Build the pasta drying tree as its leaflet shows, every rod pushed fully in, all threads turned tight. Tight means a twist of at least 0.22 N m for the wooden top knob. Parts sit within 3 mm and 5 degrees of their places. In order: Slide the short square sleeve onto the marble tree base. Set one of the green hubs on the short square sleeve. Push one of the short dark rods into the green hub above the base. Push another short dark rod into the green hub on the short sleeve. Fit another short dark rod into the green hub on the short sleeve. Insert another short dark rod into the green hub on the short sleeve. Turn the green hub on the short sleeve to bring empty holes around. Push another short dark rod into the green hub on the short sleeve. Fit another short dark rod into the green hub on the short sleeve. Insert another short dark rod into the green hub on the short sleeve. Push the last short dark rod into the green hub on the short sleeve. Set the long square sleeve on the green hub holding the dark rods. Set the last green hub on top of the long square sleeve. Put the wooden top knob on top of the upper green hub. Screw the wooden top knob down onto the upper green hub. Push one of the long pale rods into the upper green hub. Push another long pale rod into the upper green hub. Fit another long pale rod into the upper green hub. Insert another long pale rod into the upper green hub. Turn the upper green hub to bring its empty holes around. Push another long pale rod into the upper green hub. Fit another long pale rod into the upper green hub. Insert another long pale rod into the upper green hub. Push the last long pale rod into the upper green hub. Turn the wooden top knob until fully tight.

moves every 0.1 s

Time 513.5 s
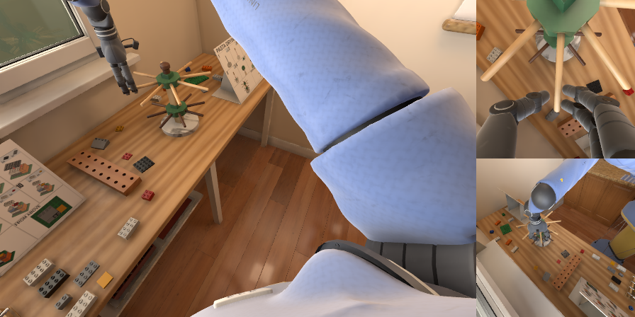C549 R392607439500600499540500408021t500478676i515521678m485521678e482501373

R502498494501497500500
R502499494500497500500
hold
hold
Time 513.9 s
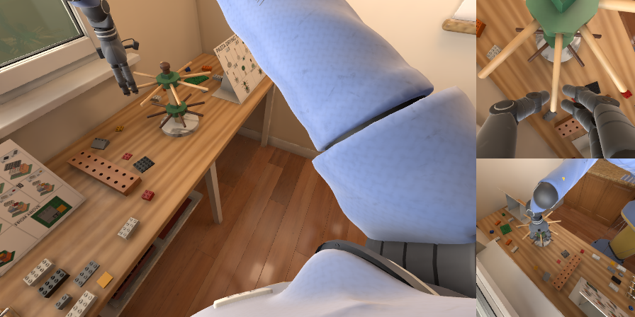C549 R393607438500600500543500410021t500478676i515521678m485521678e483499374

hold
hold
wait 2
R500490499
R500480499
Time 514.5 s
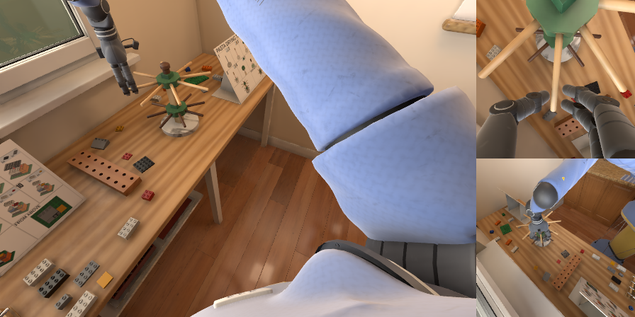C549 R393606438500600500543500410021t500478676i515521678m485521678e483498373

R500469500500502500500
R500466504501505501500
R499477516501514504500
R500494527501523506500
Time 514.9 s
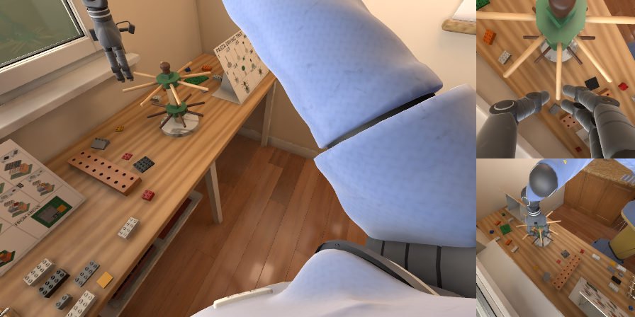C549 R393594442497600501534502406021t500478676i515521678m485521678e484495372

R501504533501527508500
R500504533501528509500
R500502530501527509500
R500501528500525508500
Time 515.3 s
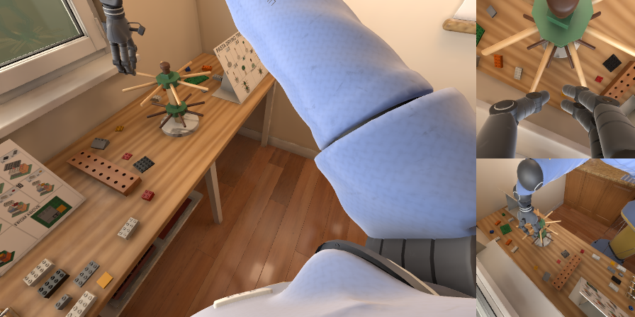C549 R392596456486599505492504400021t500478676i515521678m485521678e489503378

R500501524499521507500
R500502520499517507500
R500504514500512505500
R500506508500508503500
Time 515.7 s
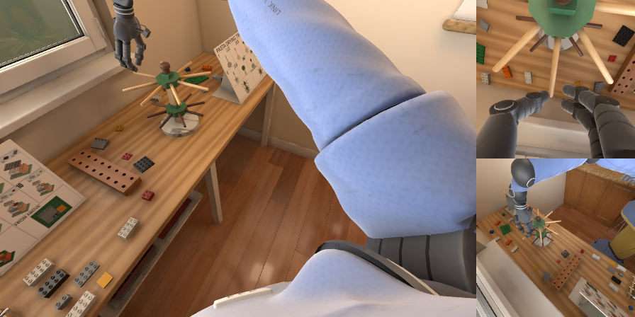C549 R393597466479597508467500405021t500478676i515521678m485521678e491510382

R498506502
R499504499
R500501497501500500500
hold
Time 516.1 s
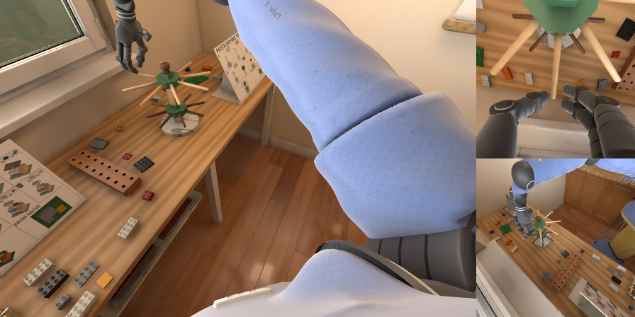C549 R392600467478597509463500407021t500478676i515521678m485521678e492512383

hold
hold
hold
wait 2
R501504500
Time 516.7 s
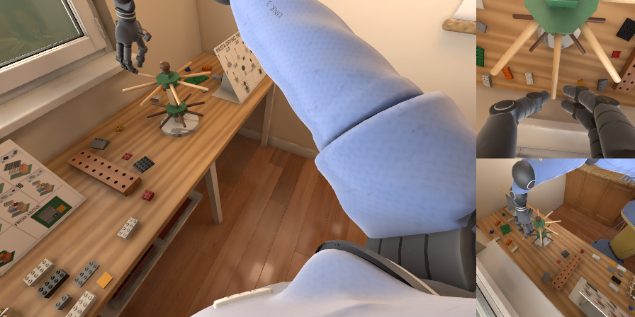C549 R392600467478597509463500407021t500478676i515521678m485521678e492512383

R501509501
R501512500
R500513499
R500511499
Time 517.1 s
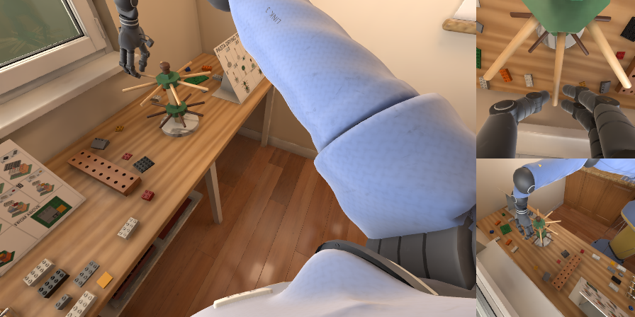C549 R392606468478597509463500407021t500478676i515521678m485521678e492515384

R500507498
R499503496500499500500
R499500494500497500500
R498499494500496500500
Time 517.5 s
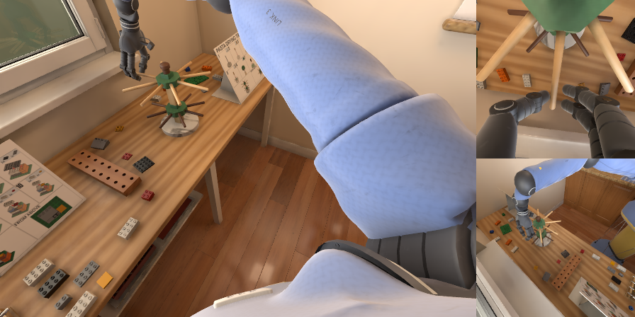C549 R392607467477597508466500406021t500478676i515521678m485521678e493516384

R499499494500496500500
R499499494
R499498496500498500500
R499498497
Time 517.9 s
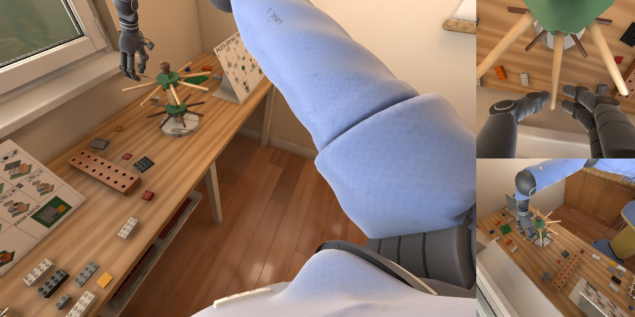C549 R392607466477597507469500405021t500478676i515521678m485521678e493515384

R499499497500499500500
R500499497
hold
R501498501500502500500
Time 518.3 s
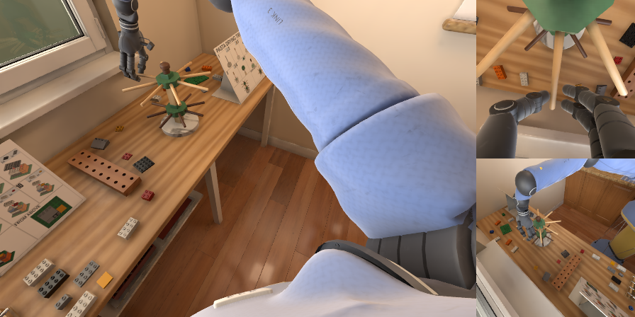C549 R392607465477597507470500405021t500478676i515521678m485521678e494515384

R501498503500504500500
R501499501
hold
hold
hold
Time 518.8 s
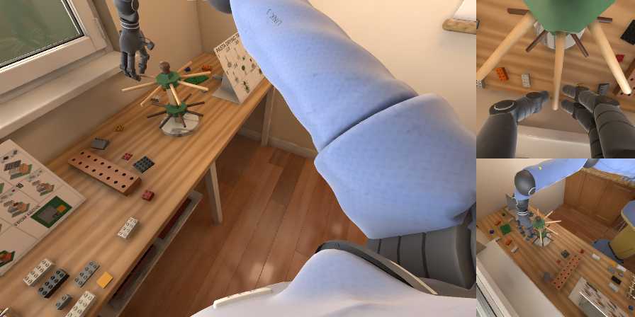C549 R392607467477597508467500406021t500478676i515521678m485521678e493516384

hold
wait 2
R500491498
R500481498
R500470499501501500500
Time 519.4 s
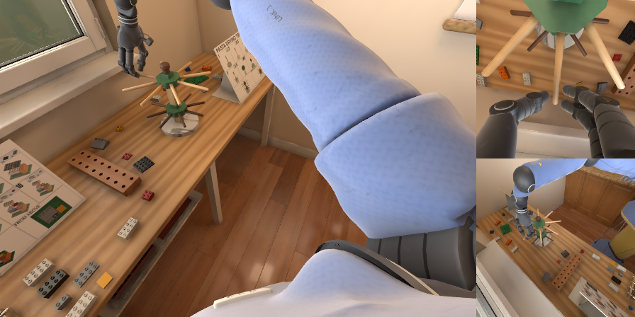C549 R392602466477597508466500406021t500478676i515521678m485521678e493514383

R502467501501503500500
R510477509500512499500
R518491518499522499500
R521501523499527499500e487512497
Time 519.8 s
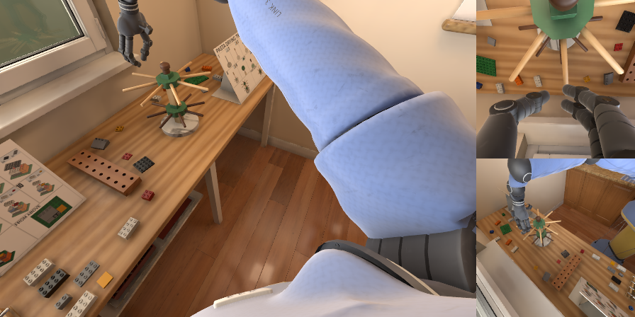C549 R398595473480597512446499416021t500478676i515521678m485521678e491511382

R522503523500527499500
R520502520501525499500
R519501518501524500500
R516502515501520500500e489511497
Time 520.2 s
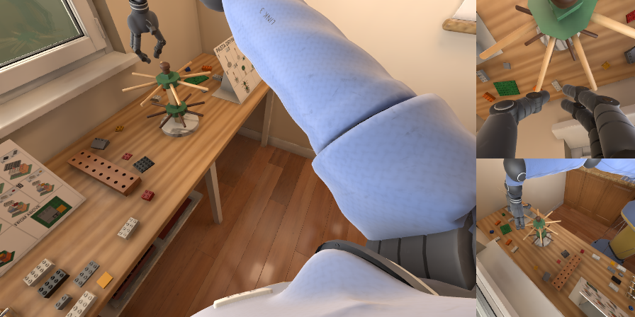C549 R406596483486597518418499442021t500478676i515521678m485521678e489514382

R514502512501516500500e490509497
R509503508501511500500e490510497
R506507504501507500500e491513499
R503506500e491513499
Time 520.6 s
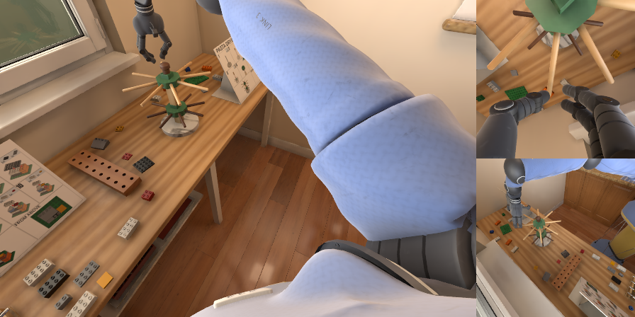C549 R410599487489597521411500455021t500478676i515521678m485521678e488516382

R501504498
R500502497
hold
hold
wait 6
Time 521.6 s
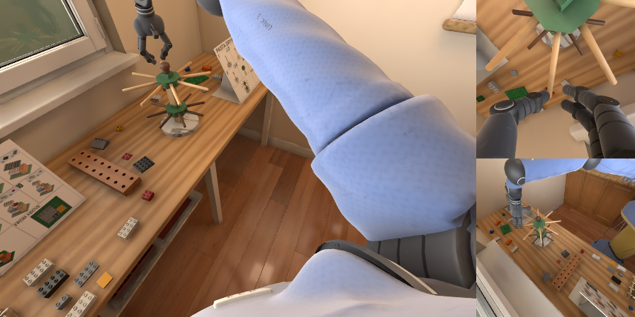C549 R410600487489597521411500455021t500478676i515521678m485521678e489517382

R502499497
hold
R501499497
hold
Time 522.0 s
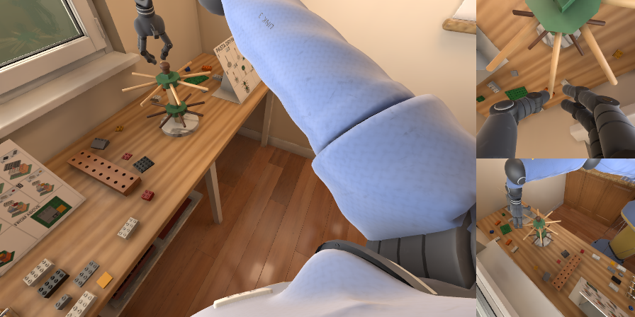C549 R410600487489597521411500455021t500478676i515521678m485521678e489516383

hold
R504503499
R508507500
R508511500
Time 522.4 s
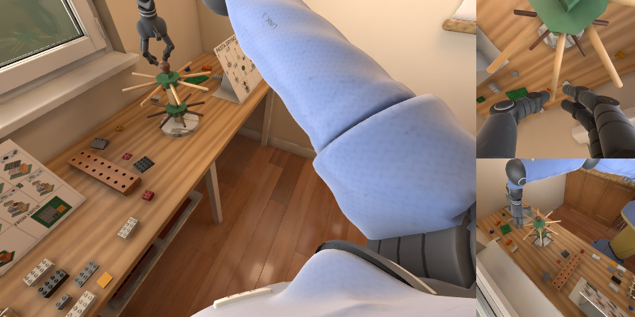C549 R412602488489597521411500455021t500478676i515521678m485521678e491517384

R505513499
R502512498
R500509497
R498504497501499500500
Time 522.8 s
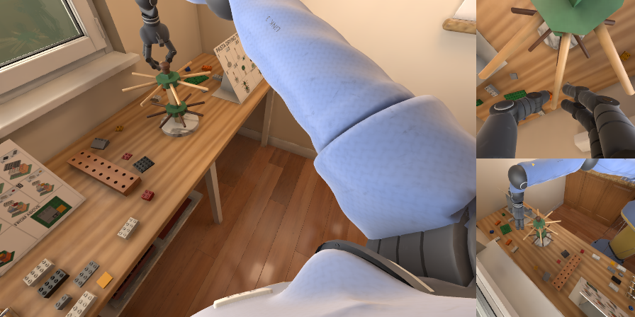C549 R413608488489597521411500455021t500478676i515521678m485521678e494519385

R497500497501497500500
R496498496500497500500
R496498495500497500500
R497499496500497500500
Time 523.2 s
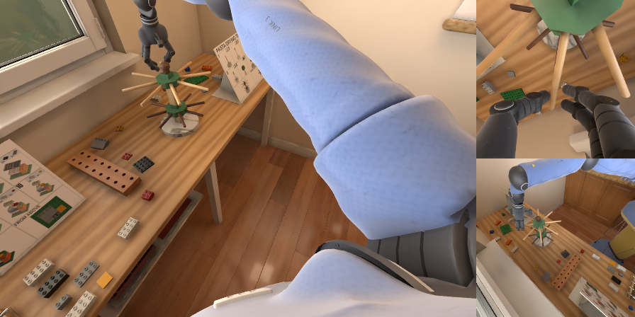C549 R411608487488597521413500451021t500478676i515521678m485521678e494519385

R499499497500498500500
R499499497500499500500
R499498497500499500500
hold
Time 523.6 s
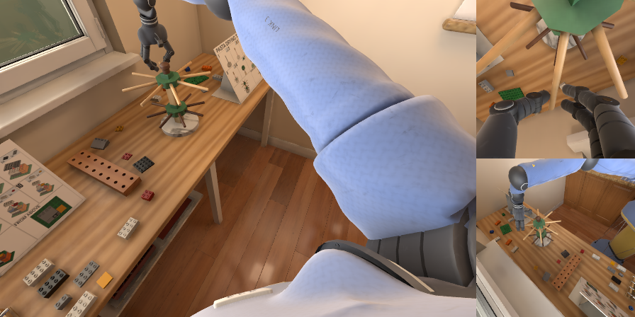C549 R410608487488597521414500449021t500478676i515521678m485521678e493519385

hold
R503499499500502500500
R505499500500504500500
hold
